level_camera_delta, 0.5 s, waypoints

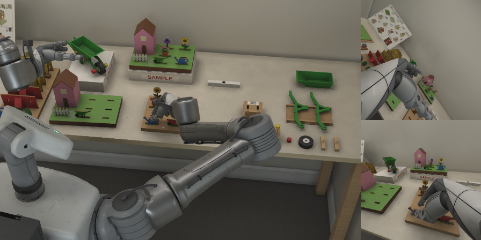R -102 1294 1387, -57 81 14, 17 -6 98, 4, tips 16 36 134, 17 65 136, 7 47 80, -11 44 71. L -341 983 1342, 83 21 51, 55 -30 -78, 104, tips 9 10 133, 25 -112 135, 6 -113 135, -11 -113 131. Base. Camera 1358, -1 69 72, 100 1 0

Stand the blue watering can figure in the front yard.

R501517500500500500499t500501499i499500499m500500500r500500499 L500500500 B500500500
